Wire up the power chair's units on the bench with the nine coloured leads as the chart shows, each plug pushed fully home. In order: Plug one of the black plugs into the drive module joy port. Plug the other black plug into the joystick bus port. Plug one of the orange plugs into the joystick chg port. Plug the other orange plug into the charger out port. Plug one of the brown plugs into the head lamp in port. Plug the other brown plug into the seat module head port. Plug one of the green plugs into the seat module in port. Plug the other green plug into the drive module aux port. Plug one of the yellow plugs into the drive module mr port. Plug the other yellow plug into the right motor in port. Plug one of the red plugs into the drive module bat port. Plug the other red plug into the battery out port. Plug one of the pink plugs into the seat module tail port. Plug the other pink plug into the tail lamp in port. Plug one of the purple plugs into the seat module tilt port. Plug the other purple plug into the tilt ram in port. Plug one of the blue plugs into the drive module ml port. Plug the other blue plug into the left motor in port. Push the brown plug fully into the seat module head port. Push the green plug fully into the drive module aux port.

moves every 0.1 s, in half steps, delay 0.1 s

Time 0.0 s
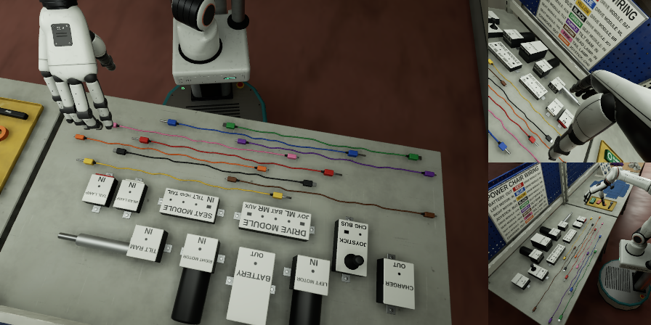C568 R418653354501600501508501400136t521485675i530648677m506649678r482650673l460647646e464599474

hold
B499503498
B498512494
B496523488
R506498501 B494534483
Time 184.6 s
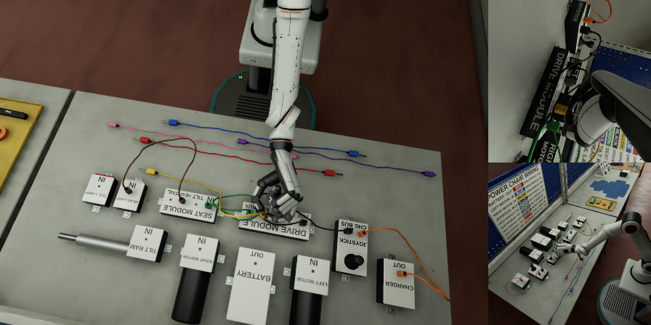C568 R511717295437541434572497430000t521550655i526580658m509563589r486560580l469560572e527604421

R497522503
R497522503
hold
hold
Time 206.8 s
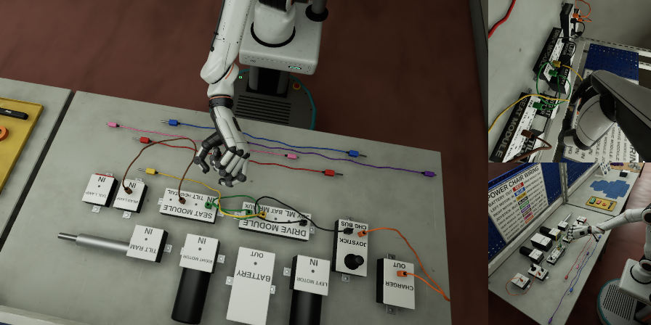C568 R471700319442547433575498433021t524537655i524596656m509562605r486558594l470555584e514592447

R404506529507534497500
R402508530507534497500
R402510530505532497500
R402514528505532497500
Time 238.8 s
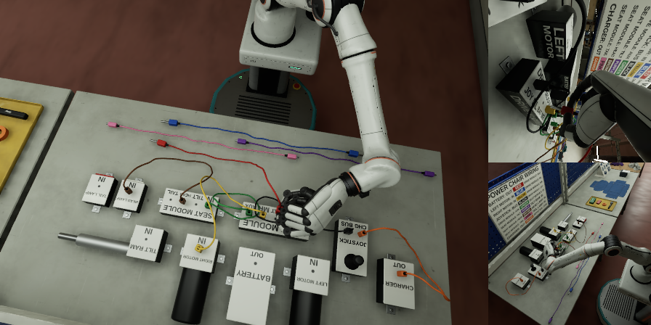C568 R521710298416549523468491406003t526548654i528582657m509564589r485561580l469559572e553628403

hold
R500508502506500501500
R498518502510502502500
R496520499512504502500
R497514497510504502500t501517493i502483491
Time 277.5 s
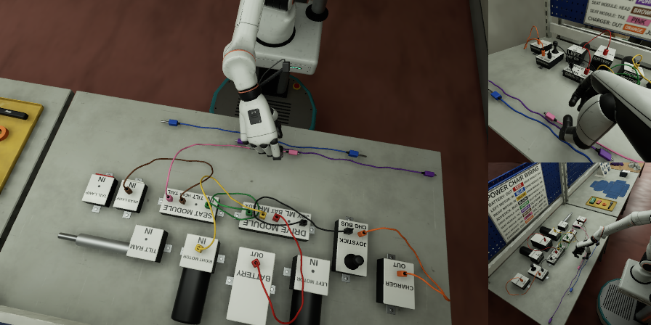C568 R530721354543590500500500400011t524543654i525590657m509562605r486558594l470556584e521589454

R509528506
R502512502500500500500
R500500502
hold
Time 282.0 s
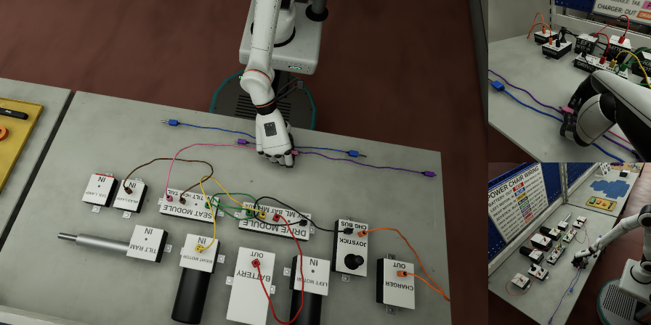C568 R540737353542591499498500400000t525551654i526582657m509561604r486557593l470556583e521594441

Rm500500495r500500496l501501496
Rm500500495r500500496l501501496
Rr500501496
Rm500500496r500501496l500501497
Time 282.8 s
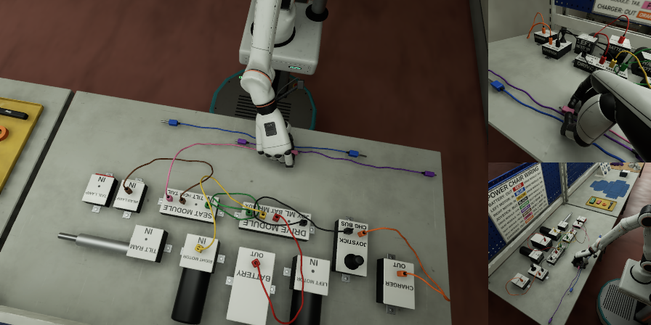C568 R540735353542591497497498400000t524551654i526582657m509561593r486558583l470558575e521592445

R442456522491514502500m500502498r499502498l500501498
R427464527495510505500
R421476526500502510500m500502498r500502499
R417486525505494517500
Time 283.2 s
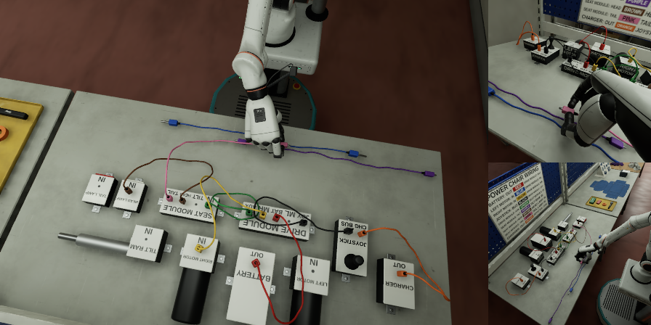C568 R526727357539592490490493401000t524551654i526582657m509563590r485560580l469559573e521589456

R419490526507488524500
R417492523511484527500
R417494523512482529500
R417496523512484529500
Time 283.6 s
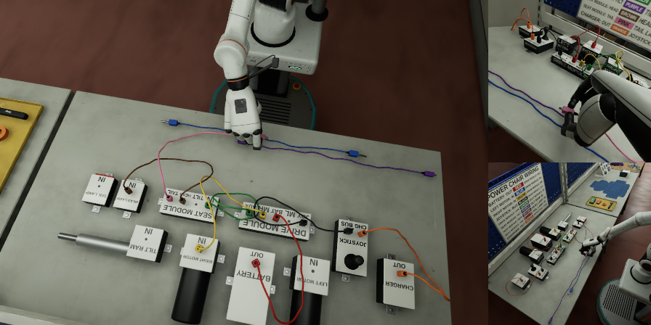C568 R508725363523597497500497400000t524551654i526582657m509564589r486561580l469559572e520588460

R417498523512486531500
R415498523512488531500
R416498521514492532500
R418500521514496532500
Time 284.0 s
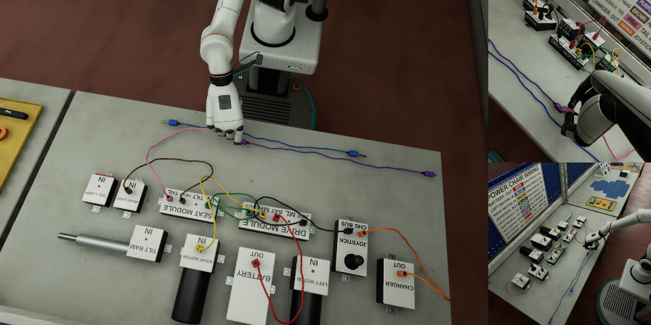C568 R489725369502600507510507401000t524551654i526582657m509564589r486561580l469559572e520588461

R416498519512498531500
R414498521511500533500
R414498519509500535500
R417498517505500536500
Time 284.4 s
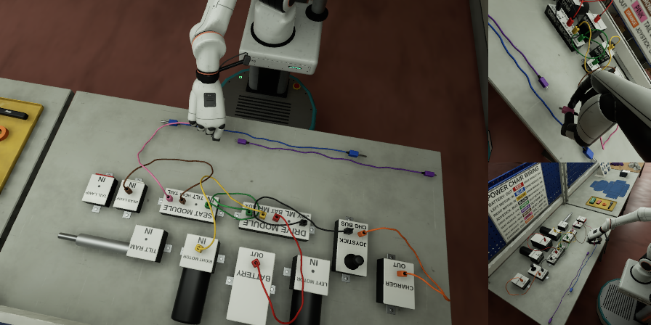C568 R469725374479597515508517402000t524551654i526582657m509564589r486561580l469559572e519588461

R419498517503502535500
R427498515502500531500
R441496508499498524500
R449496508497496522500
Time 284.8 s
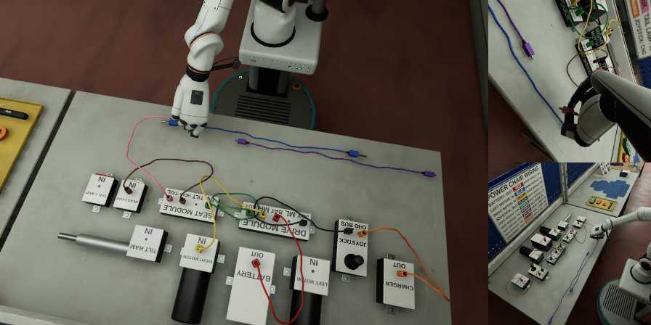C568 R452724377459590517503520402000t524551654i526582657m509564589r486561580l469559572e518588461

R447496509495496522500
R432496510493494523500
R422492510491492525500
R429490507492490519500
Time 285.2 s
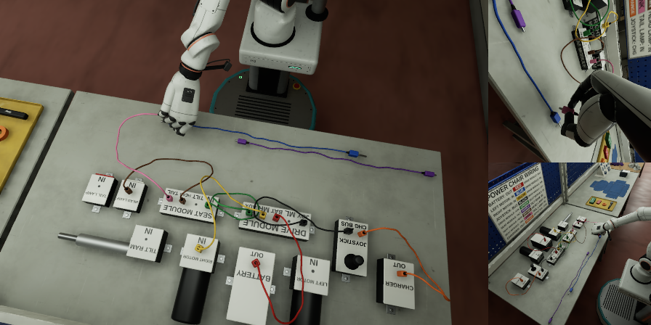C568 R438723378445583512503516401000t524551654i526582657m509564589r486561580l469559572e515589459

R442490504493488513500
R446488503492488510500
R439482497489488512500
R428478491489482512500
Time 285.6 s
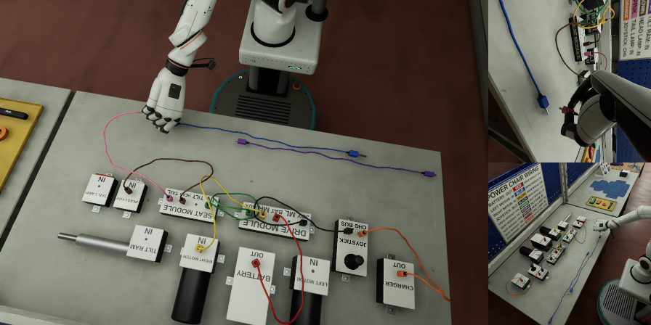C568 R425721378437577502510510401000t524551654i526582657m509564589r486561580l469559572e510590458

R426472482489476512500
R428468474488470510500
R434464464490466508500
R442462457494464507500
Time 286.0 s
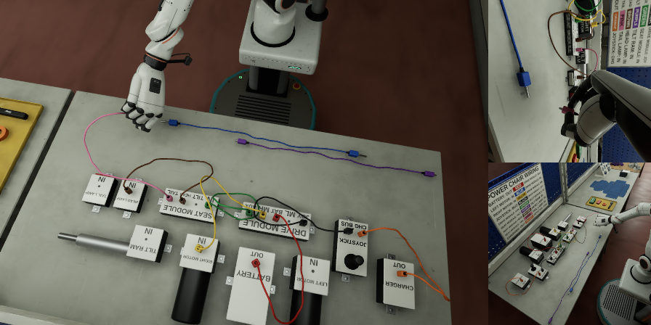C568 R408714372432571482529503404000t524551654i526582657m509564589r486561580l469559572e500593456

R449458450496466507500
R456458446496470507500
R462462437496476509500
R466464431494480511500
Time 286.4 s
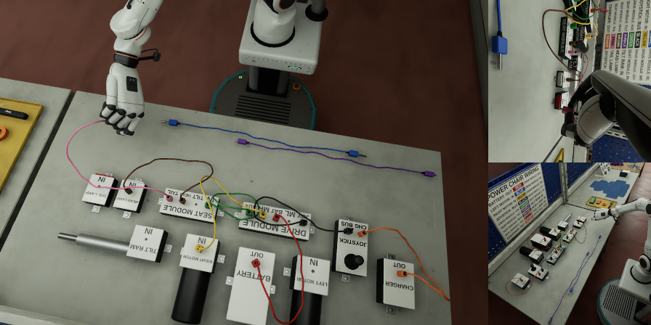C568 R397705359435567464552503415000t524551654i526582657m509564589r486561580l469559572e490598452

R473470427489484514500
R475474425486486517500
R478482422484488519500
R481490418481488521500
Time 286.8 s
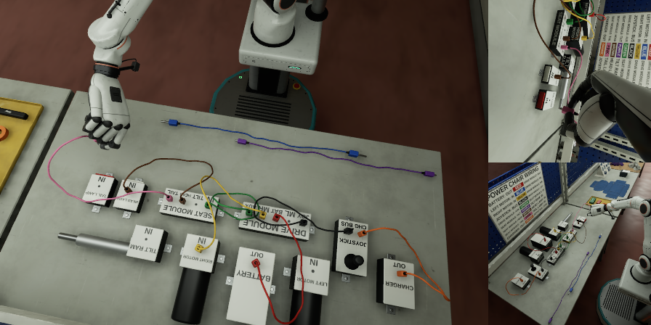C568 R390699342434557451562504421000t524551654i526582657m509564589r486561580l469559572e484604445

R484500419483484523500
R487510417482482525500
R489528434488486518500
R494550460494492507500
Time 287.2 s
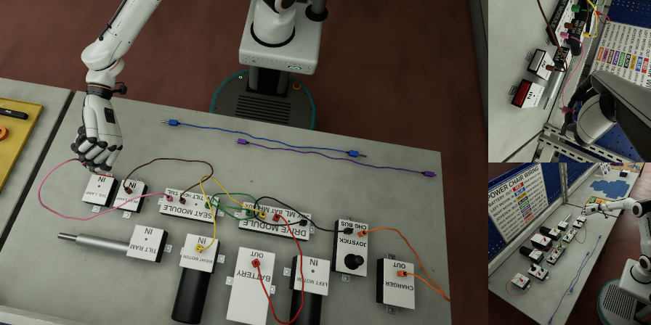C568 R386700323433541438570506428000t524551654i526582657m509564589r486561580l469559572e476615436

R498554481498498500500
R501544496500500498500
R502526500
hold
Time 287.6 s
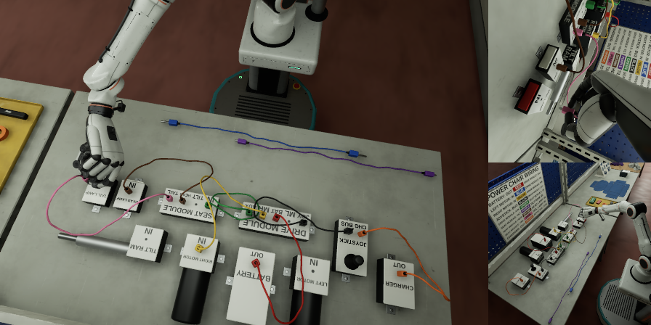C568 R385711319434541437571506430000t524551654i526582657m509564589r486561580l469559572e472621432

hold
hold
hold
hold
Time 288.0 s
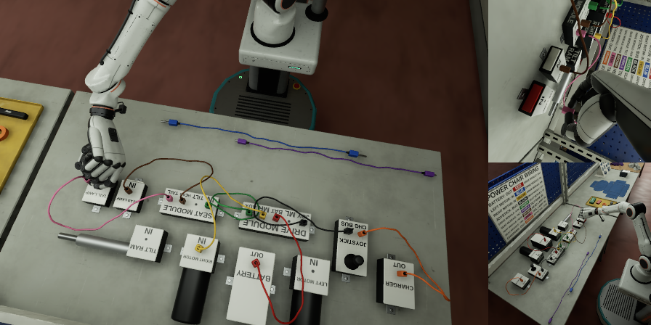C568 R385712319434541437571506430000t524551654i526582657m509564589r486561580l469559572e472621432

R506496501
hold
hold
hold
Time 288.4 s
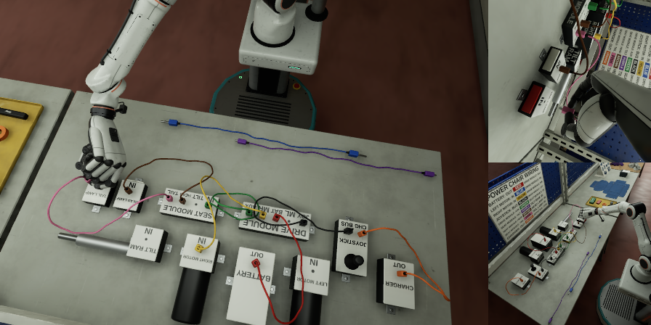C568 R386712319434541437571506430000t524551654i526582657m509564589r486561580l469559572e472620432

hold
hold
hold
hold
hold
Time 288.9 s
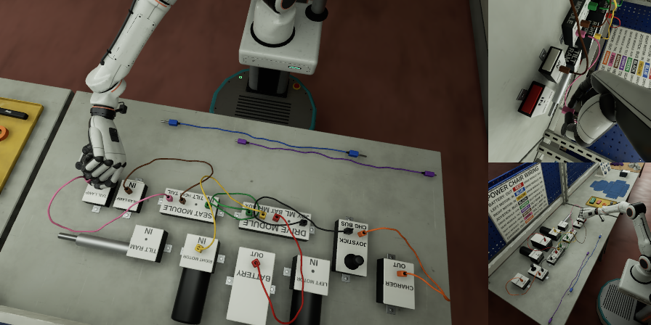C568 R386712319434541437571506430000t524551654i526582657m509564589r486561580l469559572e472620432

hold
R501516504499502496500
R501532506497506493500
R501538506495508493500
R503530505495506493500
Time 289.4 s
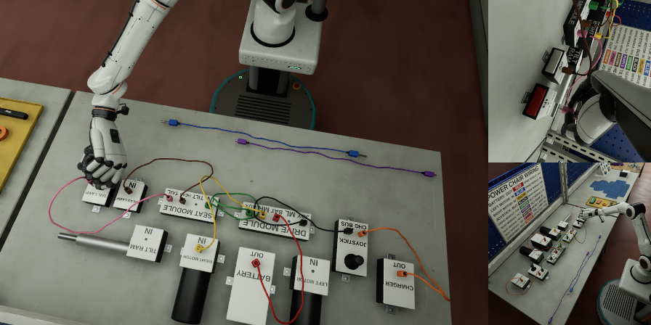C568 R385717320434543438569502428000t524551654i526582657m509564589r486561580l469559572e471623431

R501514504
hold
R502498502
hold
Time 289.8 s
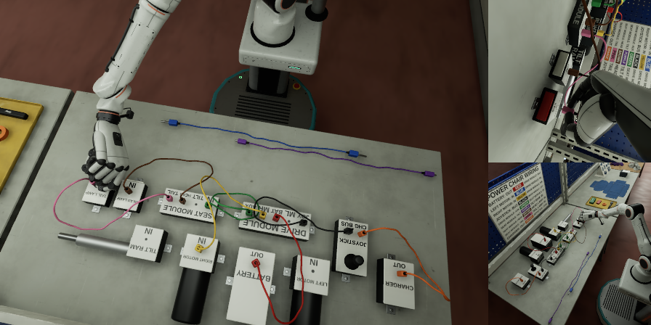C568 R385720320434543439568500426000t524551654i526582657m509564589r486561580l469559572e470624431

hold
hold
hold
hold
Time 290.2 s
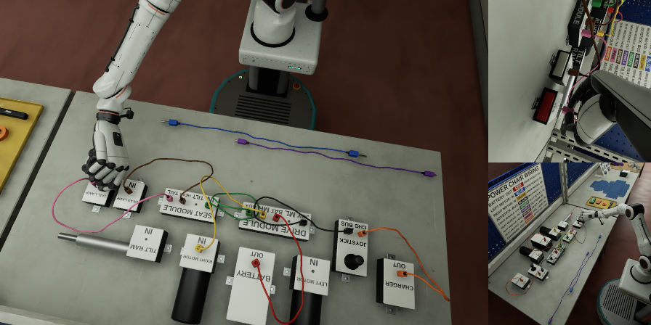C568 R385720320434543439568500426000t524551654i526582657m509564589r486561580l469559572e470624431

R504500501500502500500
R504504501498502500500
R504508501
R502510502
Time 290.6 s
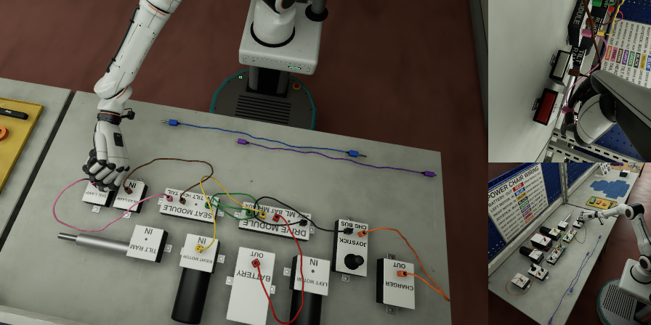C568 R386721320433543439567499426000t524551654i526582657m509564589r486561580l469559572e470624431

R502508502
R502506502
hold
hold
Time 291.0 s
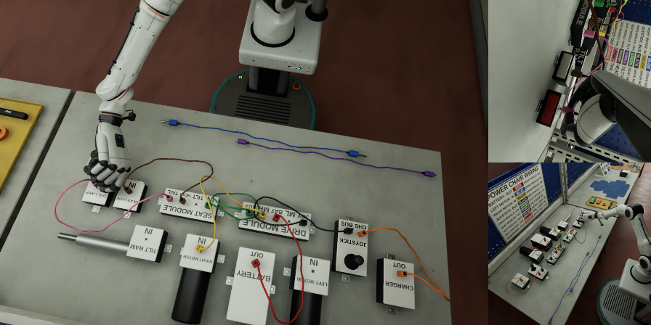C568 R386722320433543439567499426000t523551654i525582657m509564589r486561580l469559572e469625430

hold
hold
R502506502498500500500
R499510504497500497500
R499514504495500495500t504516493
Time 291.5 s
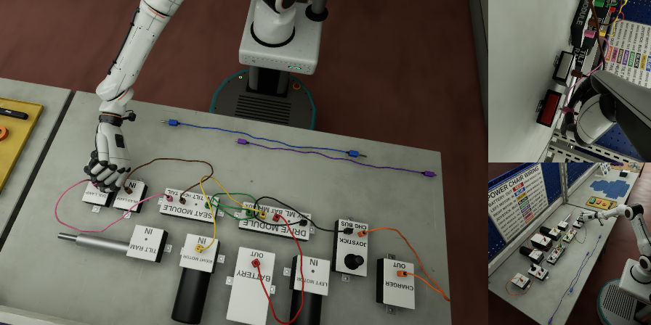C568 R386723320434542438567498426000t523552654i525582657m509564589r486561580l469559572e469626430

R499518504495500495500
R499520504495500495500
R502522502
R500524502
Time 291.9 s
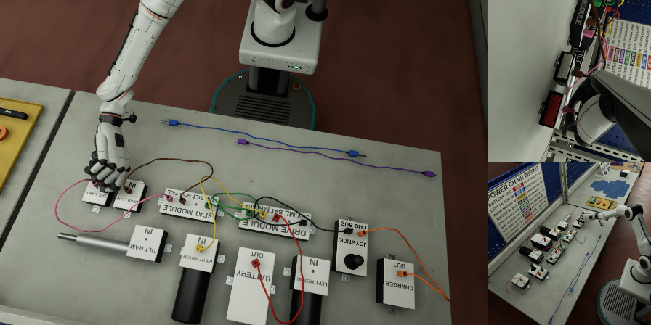C568 R385724320435542437567493426000t522552654i525582657m509564589r486561580l469559572e467628430

R502520502
hold
hold
hold
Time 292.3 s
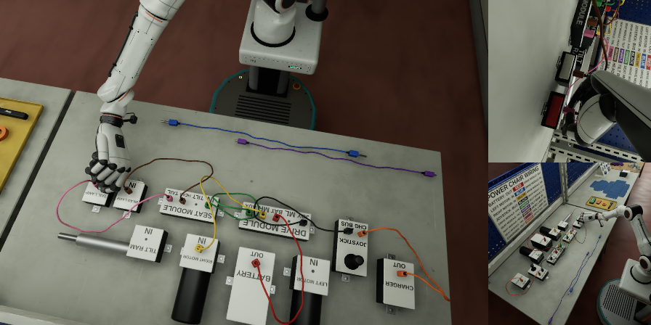C568 R385725320435542437567492426000t522552654i525582657m509564589r486561580l469559572e467628430

R502508502t503508497i502491496
R502498500t501500500i500499500
R502496500t500499500i500501500
Rt500498500i500502500
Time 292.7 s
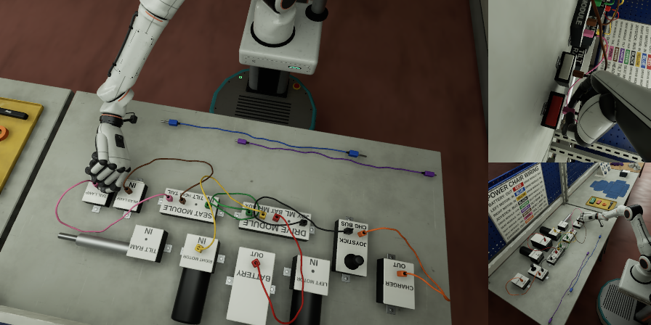C568 R385725320435543437567493426001t522551654i525583658m509564589r486561580l469559572e467628430

Rt500498500i500502500
Rt500497500i500502500
Rt501494500i499506499m500498506r500499502l501498504
R503492503t502495500i499505499m500497510r500497509l500498504
R509474508t502497501m500497511l501498508
